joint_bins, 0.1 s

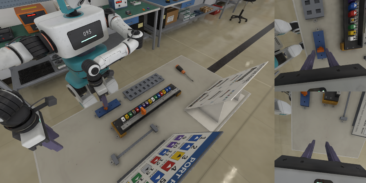R joints 119 74 -112 101 -81 94 -51, 421 -422 182, 0 0 -100, 97 -22 0, 46. L joints 85 -12 -92 83 -95 89 -8, 344 -142 81, 0 0 -100, 97 -23 0, 46. Torso joints 349. Base. Camera 778 -339 679, -42 49 -76, 77 63 -1

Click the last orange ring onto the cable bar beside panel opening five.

128 128 128 128 128 128 128 92 126 127 126 127 126 126 128 91 128 128 128 128
